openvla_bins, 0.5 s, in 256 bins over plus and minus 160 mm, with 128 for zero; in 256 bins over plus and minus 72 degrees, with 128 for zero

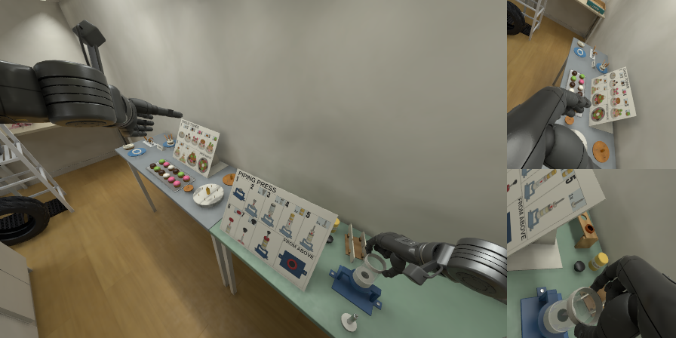R 357 268 488, -1 81 59, -21 -57 79, 28, tips 14 17 124, 14 76 125, 6 44 63, -10 42 56, -22 42 51. L -243 -138 450, 46 -11 88, 89 4 -45, 96, tips 15 12 123, 21 -106 124, 4 -106 125, -13 -107 122, -28 -104 102. Base. Head 6 36. Camera 694, 0 -81 -59

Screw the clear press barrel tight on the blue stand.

128 128 127 127 198 179 35 128 128 128 128 128 128 128 128 128 128 128 128 128 128 128 128 128 127 128 128 128 255 128 128 128 128 128 128 128 128 128 128 128 128 128 128 128 128 128 128 128 128
